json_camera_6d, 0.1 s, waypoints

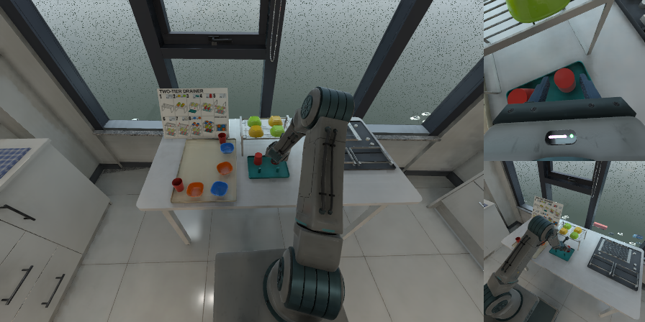R 189 -31 996, 15 3 99, 96 24 -16, 60. Base. Camera 791, 0 -66 -75
{"arm": {"position": [0.189, -0.031, 0.996], "rotation": [0.240, -0.971, -0.012, 0.959, 0.239, -0.155], "gripper": 0.060}, "base": [0.000, 0.000, 0.000]}

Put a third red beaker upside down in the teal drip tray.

{"arm": {"position": [0.181, -0.053, 0.964], "rotation": [0.499, -0.865, -0.052, 0.842, 0.498, -0.206], "gripper": 0.060}, "base": [0.000, 0.000, 0.001]}
